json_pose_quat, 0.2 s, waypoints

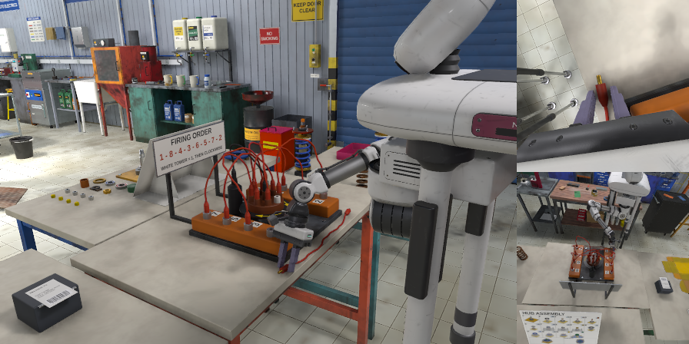R 568 -6 16, 0 34 -94, 100 1 0, 28. Base. Camera -129 823 662, 66 -69 -31, -73 -68 -4
{"arm": {"position": [0.568, -0.006, 0.016], "rotation": [0.122, -0.694, -0.698, -0.123], "gripper": 0.028}, "base": [0.000, 0.000, 0.000]}

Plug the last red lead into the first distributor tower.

{"arm": {"position": [0.568, -0.005, 0.015], "gripper": 0.000}}
